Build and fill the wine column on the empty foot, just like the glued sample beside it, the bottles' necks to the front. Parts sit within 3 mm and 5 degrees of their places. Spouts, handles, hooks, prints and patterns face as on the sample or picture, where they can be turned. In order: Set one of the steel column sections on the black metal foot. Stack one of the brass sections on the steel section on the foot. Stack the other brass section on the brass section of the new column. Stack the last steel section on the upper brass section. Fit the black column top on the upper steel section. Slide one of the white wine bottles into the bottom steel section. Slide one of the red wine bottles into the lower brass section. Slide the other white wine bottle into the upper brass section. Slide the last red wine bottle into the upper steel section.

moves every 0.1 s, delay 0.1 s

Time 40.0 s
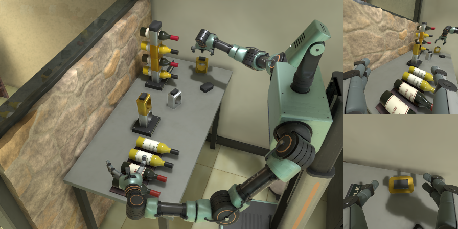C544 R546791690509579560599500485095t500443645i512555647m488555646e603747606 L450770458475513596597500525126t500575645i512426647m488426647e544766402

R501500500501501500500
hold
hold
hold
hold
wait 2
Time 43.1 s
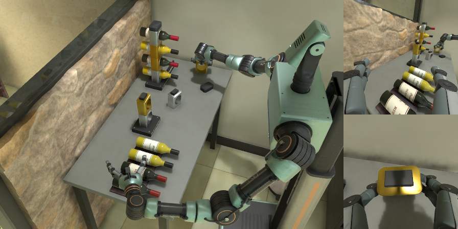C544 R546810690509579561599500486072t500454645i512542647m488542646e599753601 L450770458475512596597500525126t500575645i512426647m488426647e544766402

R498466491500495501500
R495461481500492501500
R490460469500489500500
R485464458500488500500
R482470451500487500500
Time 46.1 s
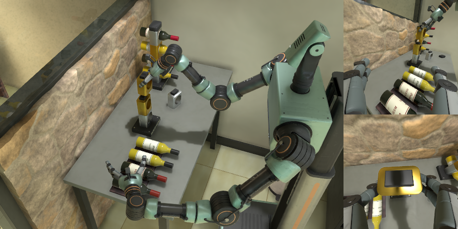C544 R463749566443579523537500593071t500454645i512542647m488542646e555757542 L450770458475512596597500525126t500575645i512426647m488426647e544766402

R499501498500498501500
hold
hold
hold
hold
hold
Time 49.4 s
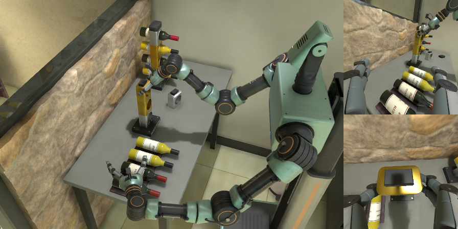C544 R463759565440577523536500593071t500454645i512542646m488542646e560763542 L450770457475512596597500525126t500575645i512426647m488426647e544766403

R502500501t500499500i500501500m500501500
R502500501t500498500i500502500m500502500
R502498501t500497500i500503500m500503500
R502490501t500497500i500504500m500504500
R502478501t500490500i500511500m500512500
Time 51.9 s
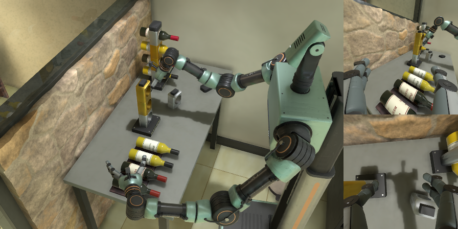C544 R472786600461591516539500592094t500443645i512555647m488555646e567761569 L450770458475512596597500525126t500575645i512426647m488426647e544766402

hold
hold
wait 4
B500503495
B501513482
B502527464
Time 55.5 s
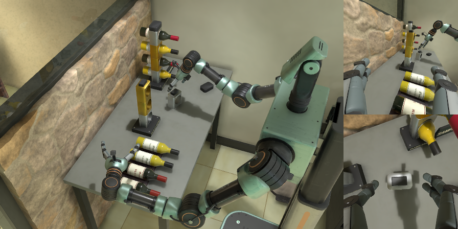C544 R502791609467591527563500577094t500443645i512555647m488555646e586762553 L441770479503512599600500497126t500575645i512426647m488426647e517766400

R499514499500499500500
R498523499
R498528500t500504500i500496500m500495500
R500531499t500505500i500495500m500494500
R501529499i500495500m500494500
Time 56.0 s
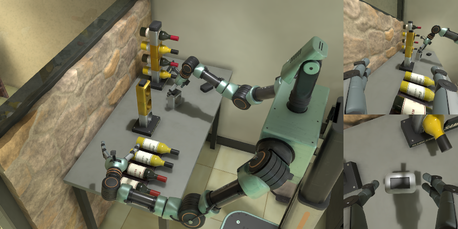C544 R501803609467591526563500578089t500446645i512552647m488552646e586764551 L441770479503512599600500497126t500575645i512426647m488426647e517766400

R501523499t500503500i500495500m500494500
R501515500t500502500i500495500m500494500
R501507500t500502500i500495500m500494500
Rt500503500i500495500m500494500
R501499499t500504500i500495500m500494500
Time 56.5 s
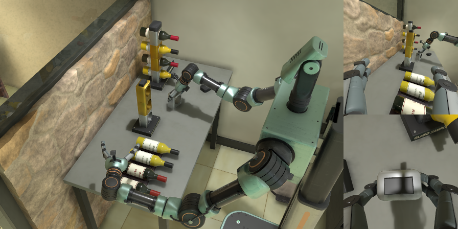C544 R501810609467591527563500578078t500450645i512545647m488544646e587766550 L441770479503512599600500497126t500575645i512426647m488426647e517766400

Rt500504500i500495500m500499500
Rt500499500i500495500
Rt500506500m500495500
Rt500521498i500486498m500484498
Rt500535494i500476496m500474496
R501497499t500538492i500472495m500471495
R501488500t500539491i500471494m500470494
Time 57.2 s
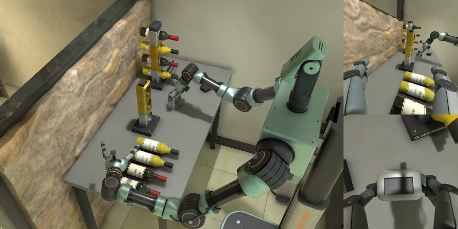C544 R501810609467591526563500578072t500453645i512542646m488542646e587766549 L441770479503512599600500497126t500575645i512426647m488426647e517766400

R501476500500499500500m500469494
R501459500500498500500
R501447499500497500500
R499441498500497500500
R496440495500496500500
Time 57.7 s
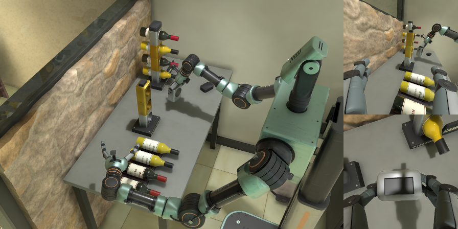C544 R501790609466591525560500580071t500453645i512542646m488542646e585762553 L441770479503512599600500497126t500575645i512426647m488426647e517766400

R493441491500496500500
R490443487500496500500
R487445483500496500500
R483446479500496500500
R479448475500495500500
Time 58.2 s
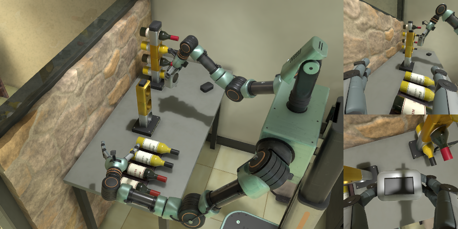C544 R495762602464591523554500584071t500453645i512542646m488542646e574751553 L441770479503512599600500497126t500575645i512426647m488426647e517766399

R477451472500495500500
R476454471500496500500
R475456470500496500500
R474457469500496500500
R473458468500496501500
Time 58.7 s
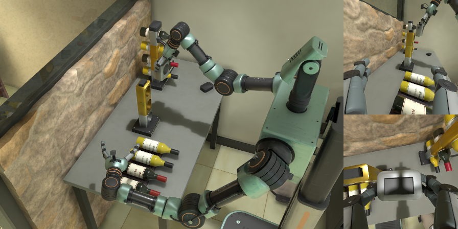C544 R481739587463591520547500588071t500453645i512542646m488542646e559734546 L441770479503512599600500497126t500575645i512426647m488426647e517766399

R472459467500496501500
R472462466500495500500
R473469467500495500500
R475478469500495501500
R480496476500496501500
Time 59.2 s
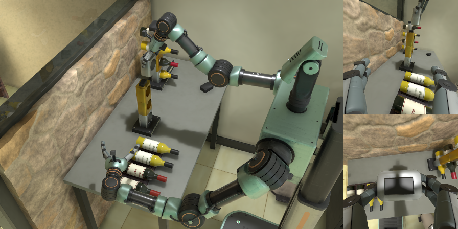C544 R467723570462591517540500592071t500453645i512542646m488542646e550715537 L441770479503512599600500497126t500575645i512426647m488426647e517766399

R486512483500496501500
R494516492499497500500
R499511497
R502503500500499501500
R502500499
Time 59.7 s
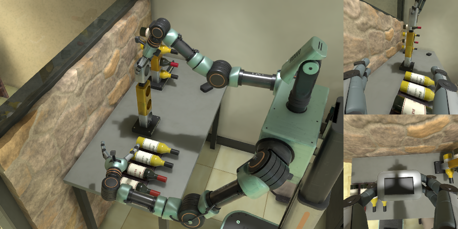C544 R462728566461591515536500593071t500453645i512542646m488542646e549716534 L441770479503512599600500497126t500575645i512426647m488426647e517766399

R502498499
hold
hold
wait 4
R503499500
hold
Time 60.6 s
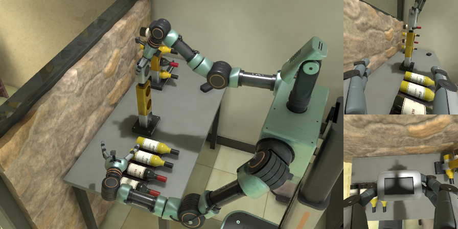C544 R462728566460591515535500593071t500453645i512542646m488542646e549717534 L441770479503512599600500497126t500575645i512426647m488426647e517766399

R503499500
hold
hold
R502505500500500499500
R502511500
R502514500500500499500
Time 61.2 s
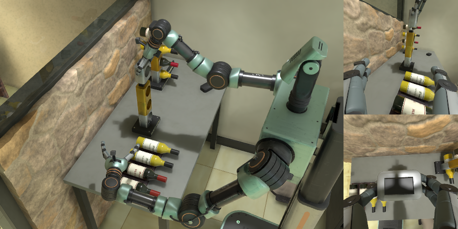C544 R462731566461591515536500593071t500453645i512542646m488542646e550718534 L441770479503512599600500497126t500575645i512426647m488426647e517766399

R502512500
R502511500
R502512500
R502515501
R500519502
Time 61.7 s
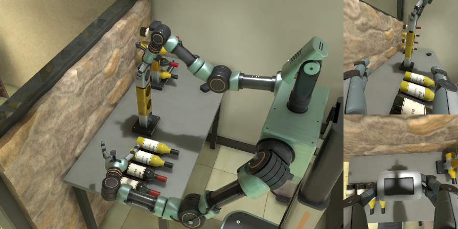C544 R462735566460590515535500593071t500454645i512542646m488542646e550723533 L442770479503512599600500497126t500575645i512426647m488426647e517766399

R500522503
R500523503
R501521502
hold
hold
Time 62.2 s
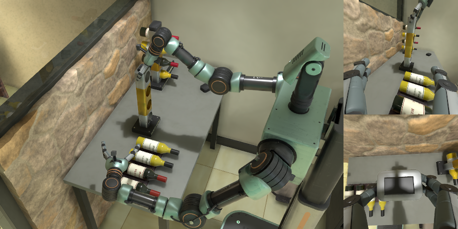C544 R462737566459590516535500593071t500454645i512542646m488542646e550724533 L442769478503512599600500497126t500575645i512426647m488426647e516766400

hold
R501512502
R502505502t500529496i500478497m500477497
R502502501t500510500i500492500m500492500
R503500501t500499500i500501500m500501500
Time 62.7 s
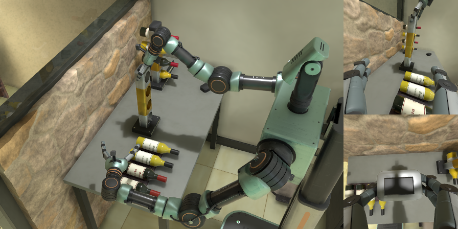C544 R462737566461591515535500594072t500453645i512542646m488542646e550723533 L441770479503512599600500497126t500575645i512426647m488426647e516766400

R504500500t500498500i500502500m500502500
R504498500t500498500i500503500m500503500
R503490500t500497500i500504500m500504500
R502479501t500490500i500512500m500512500
R503475501t500491500
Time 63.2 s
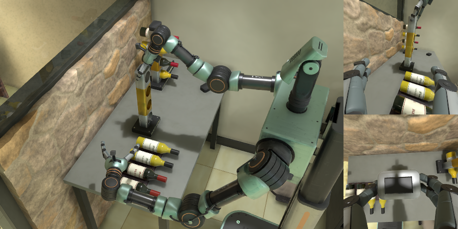C544 R462733566462591515536500593084t500447645i512548647m488548646e550720534 L441770479503512599600500497126t500575645i512426647m488426647e517766399

R505475503t500496500
R511477509499500502500i500503500m500503500
R518478518498501503500
R528485527498501504500
R534493534498502504500
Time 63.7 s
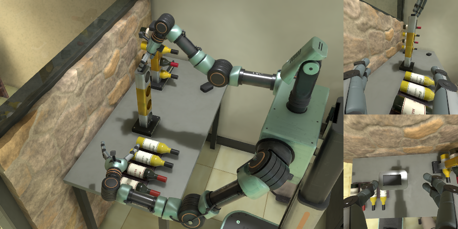C544 R468722572458590514536503593096t500443645i512556647m488556646e552718539 L441770479503512599600500497126t500575645i512426647m488426647e517766399

R537507538499503503500
R537517539500504502500
R536526538500504500500
R534531536501505499500
R532535534501505499500
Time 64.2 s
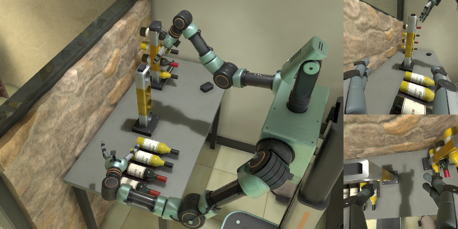C544 R486732592457589516542504590096t500443645i512556647m488556646e563733552 L441770479503512599600500497126t500575645i512426647m488426647e517766399

R531538532501506499500
R530539530501506499500
R530541529501506499500
R530541528501506499500
R530542527501506498500
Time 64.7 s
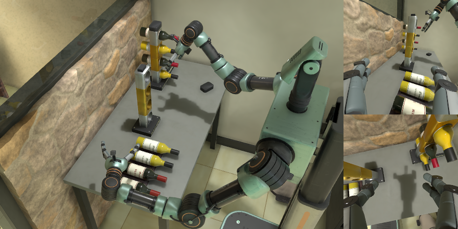C544 R502753608460589522552502586096t500443645i512556647m488556646e579748560 L441770479503512599600500497126t500575645i512426647m488426647e517766399

R530541526501506498500
R530541526501506499500
R532542526501506499500
R532541524501506500500
R533541524501507500500
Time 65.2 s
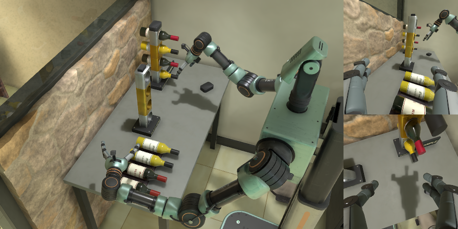C544 R517774622465590527560499580096t500443645i512556647m488556646e597757565 L441770479503512599600500497126t500575645i512426647m488426647e517766400

R535540524501507500500
R536538524501507500500
R537538524501507501500
R539537524502508501500
R540536524502508502500
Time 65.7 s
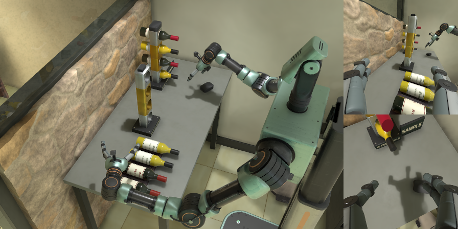C544 R535795635468589533570498571096t500443645i512556647m488556646e616761569 L441770479503512599600500497126t500575645i512426647m488426647e517766400

R541533524502508502500
R539530522501508503500
R529521516501506502500
R518512509501504502500
R507503503
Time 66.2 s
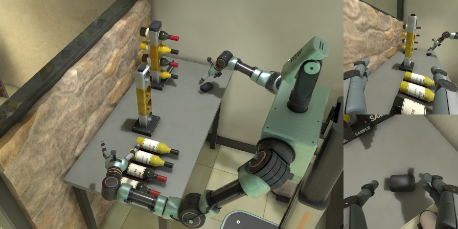C544 R552808645469587539578500563096t500443645i512556647m488556646e630760570 L442770479503512599600500497126t500575645i512426647m488426647e516766400

hold
hold
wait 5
R500499499
R499499499
R499499498
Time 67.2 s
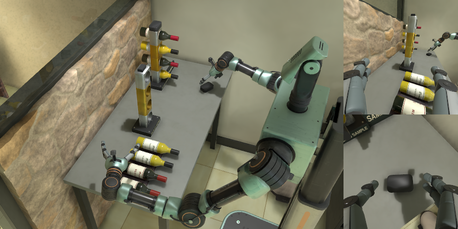C544 R552809645469587539578500562096t500443645i512556647m488556646e631760570 L441770479503512599600500497126t500575645i512426647m488426647e516766400

hold
hold
hold
R501506499
R501514499t500506500i500496500m500495500
R500524499t500507500i500495500
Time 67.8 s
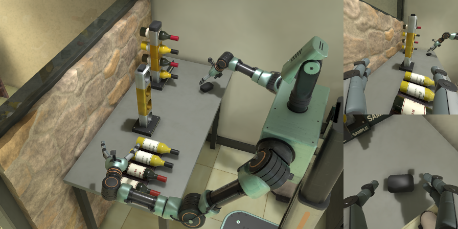C544 R552811645469587539578500562096t500443645i512556647m488556647e630761569 L441770479503512599600500497126t500575645i512426647m488426647e516766400

R500527499500500500500i500495500m500495500
R500524499i500495500m500495500
R501516498i500495500m500495500
R501507499i500495500m500495500
Rt500502500i500495500m500495500
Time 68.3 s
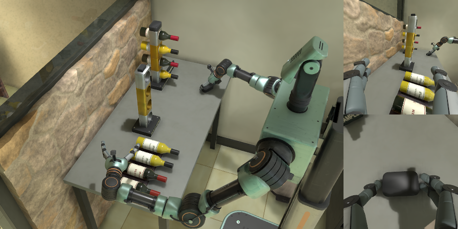C544 R551822645469587539578500562081t500450645i512548647m488548646e627764566 L441770479503512599600500497126t500575645i512426647m488426647e516766400

Rt500504500i500495500m500495500
Ri500495500m500495500
Rt500500501i500495500m500499500
Rt500506501i500495500m500495500
Rt500521499i500486499m500485499
Rt500535493i500476496m500475496
R501497499t500537492i500472495m500472495
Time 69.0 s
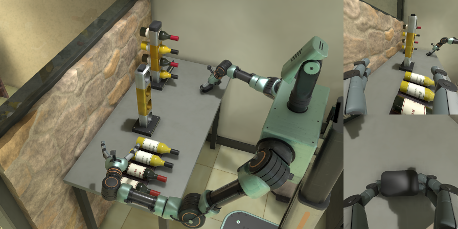C544 R551822645469587539578500562073t500453646i512543647m488543647e627764566 L441770479503512599600500497126t500575645i512426647m488426647e516766400

R501489499t500538491i500470494m500470494
R500477499m500469494
R498463497500498500500
R496452495500497500500
R491447490500496500500
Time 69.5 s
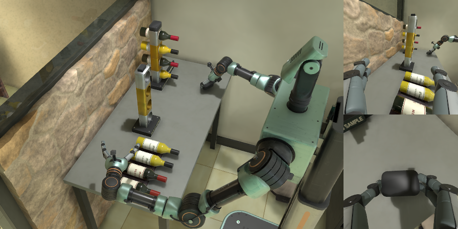C544 R551812644468587538577500563071t500454645i512543647m488543646e630760569 L441770479503512599600500497126t500575645i512426647m488426647e516766400

R486447486500495500500
R480449481500495500500
R475452477500495500500
R472457473500495500500
R470460472500495500500
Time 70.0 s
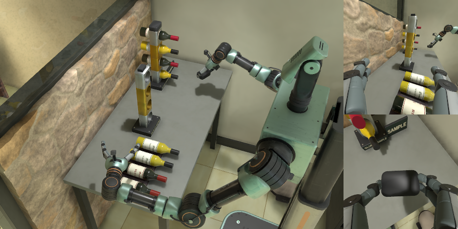C544 R541787636466587536572500569071t500454645i512543647m488543646e625757572 L441770479503512599600500497126t500575645i512426647m488426647e516766400

R468462470500495500500
R467463469500495500500
R468465470500495500500
R467463469500495500500
R468464470500495500500
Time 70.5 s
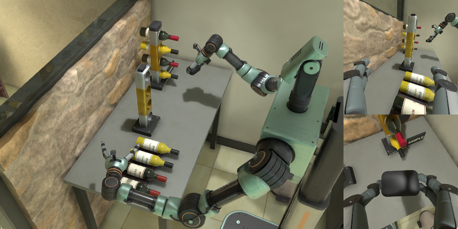C544 R524769621463587533565500576071t500454645i512543647m488543646e604758568 L441770479503512599600500497126t500575645i512426647m488426647e517766400

R468464470500495501500
R467464469500495501500
R468464469500495500500
R468464470500495500500
R468464470500495500500
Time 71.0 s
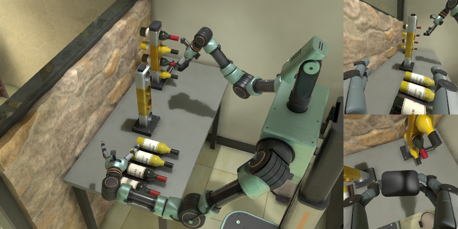C544 R507751605460587529558500581071t500454645i512543647m488543646e580752559 L441770479503512599600500497126t500575645i512426647m488426647e517766400

R468465470500495500500
R468464470500495500500
R468464470500495500500
R468463469500495501500
R468464470500495501500
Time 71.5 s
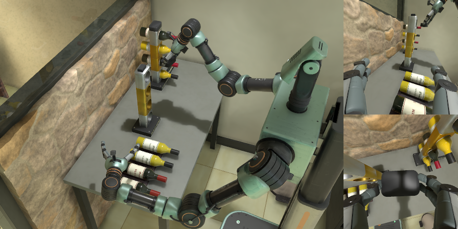C544 R490733590458587525551500586071t500454645i512543647m488543646e562738548 L441770479503512599600500497126t500575645i512426647m488426647e517766399

R468464470500496501500
R468464470500495500500
R469466470500495500500
R469471471500495501500
R472480473500495501500
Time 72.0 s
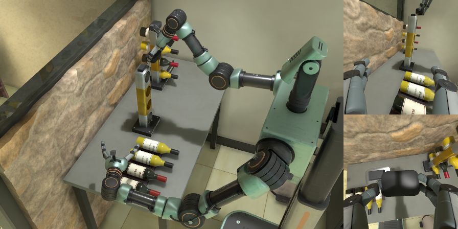C544 R472716574456587521544500590071t500454645i512543647m488543646e551718538 L441770479503512599600500497126t500575645i512426647m488426647e517766399

R477495478500494501500
R483509484500494501500
R492514492
R498510496500498500500
hold
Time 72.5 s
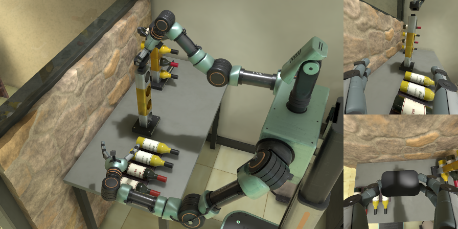C544 R462717566454587518536500593071t500454645i512543647m488543646e549715534 L441770479503512599600500497126t500575645i512426647m488426647e517766399

R502500500
hold
hold
hold
hold
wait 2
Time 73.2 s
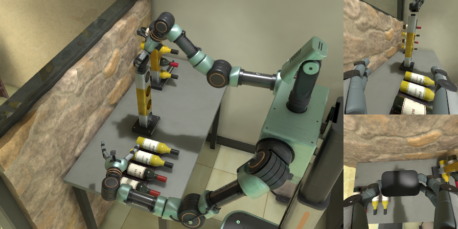C544 R462717566454587518536500593071t500454645i512543647m488543646e549715534 L441770479503512599600500497126t500575645i512426647m488426647e517766399

hold
R504498500
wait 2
R502499500
hold
R502500500
R501506500
R501512499499500501500
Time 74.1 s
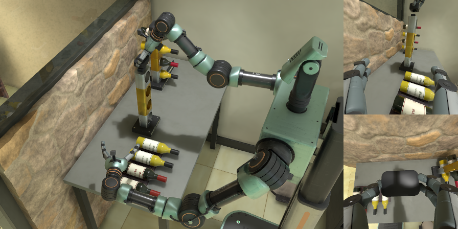C544 R463718566454587518536500593071t500454645i512543647m488543646e549716534 L441770479503512599600500497126t500575645i512426647m488426647e517766399

R501515499
R502513500
R502511500
R502511500
R501515501
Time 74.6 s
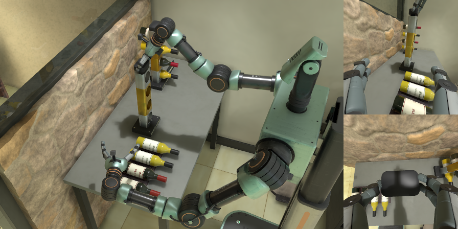C544 R463724565453586517536501593071t500454645i512543646m488543646e550722533 L441770479503512599600500497126t500575645i512426647m488426647e517766399

R499519502
R498523503
R498523503
R499521503
hold
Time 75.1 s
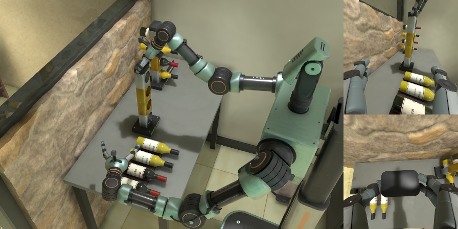C544 R462727565451585518535500594071t500454645i512542646m488542646e550724533 L442769478503512599600500497126t500575645i512426647m488426647e516766400

hold
R500513502 L509504501499501500500
R501506501t500529495i500478497m500478497 L521507500499502500500
R502503501t500510500i500492500m500492500 L536512497499503500500
R502501500t500499500i500501500m500501500 L546513495499504500500
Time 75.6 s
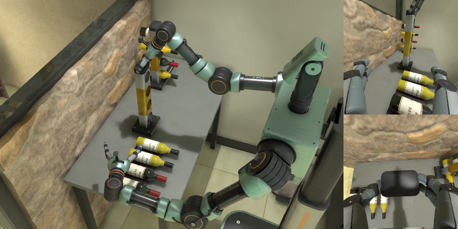C544 R462727565453586518535500593072t500453645i512542646m488542646e550723533 L447772478505513599600500495126t500575645i512426647m488426647e522771396

R503500500t500498500i500502500m500502500 L554516494498506500500
R503499500t500498500i500503500m500503500 L557516494499506500500
R502492500t500497500i500504500m500504500 L558517494499506500500
R503484500t500502500i500501500m500501500 L557517494499506500500
R510479498501499502500i500499500m500499500 L556517494498506500500
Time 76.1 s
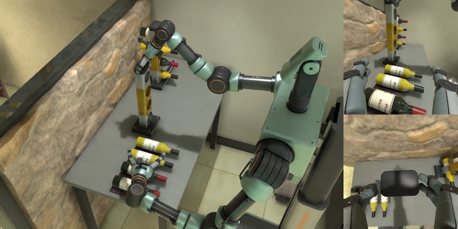C544 R462725565453587517536501593080t500449645i512546646m488546646e550721533 L475781475513516598599500487126t500575645i512426647m488426647e541781385

R517482497501497503500t500504500 L555518494498506500500
R524493498502496505500t500503500 L552521494498506500500
R528504501503496507500 L545521495499506500500
R533522503503495509500 L533520497499505500500
R536534506503494510500 L519517498499503500500
